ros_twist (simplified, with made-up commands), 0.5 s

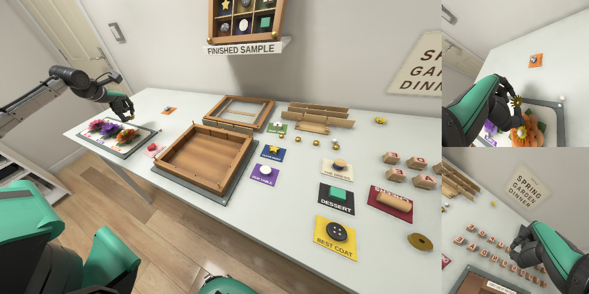R 558 -287 969, 0 0 -100, 100 -1 0, 0, tips 14 38 123, 18 53 125, 6 43 72, -10 41 64, -22 39 58. L 441 660 893, 1 -2 -100, -80 -60 1, 14, tips 17 -25 107, 18 -65 108, 6 -44 68, -10 -41 61, -22 -40 55. Base. Head 31 30. Camera 201 47 1166, 57 45 -69, 50 -86 -15

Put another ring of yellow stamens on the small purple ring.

right_twist: {linear: {x: 0.000, y: 0.000, z: 0.000}, angular: {x: 0.00, y: 0.00, z: 0.00}}
right_gripper: {position: 0.000}
right_thumb: {thumb_x: 0.002, thumb_y: 0.027, thumb_z: -0.010}
right_index: {index_x: 0.002, index_y: -0.027, index_z: -0.012}
right_middle: {middle_x: 0.000, middle_y: 0.000, middle_z: -0.009}
right_ring: {ring_x: 0.000, ring_y: 0.000, ring_z: -0.009}
right_little: {little_x: 0.000, little_y: 0.001, little_z: -0.007}
left_twist: {linear: {x: -0.105, y: 0.190, z: -0.003}, angular: {x: 0.00, y: 0.00, z: 0.27}}
left_gripper: {position: 0.012}
left_thumb: {thumb_x: 0.000, thumb_y: 0.000, thumb_z: 0.000}
left_index: {index_x: 0.000, index_y: 0.000, index_z: 0.000}
left_middle: {middle_x: 0.000, middle_y: 0.000, middle_z: 0.000}
left_ring: {ring_x: 0.000, ring_y: 0.000, ring_z: 0.000}
left_little: {little_x: 0.000, little_y: 0.000, little_z: 0.000}
cmd_vel: {linear: {x: 0.000, y: 0.000}, angular: {z: 0.000}}
head: {pan: 0.00, tilt: 0.00}
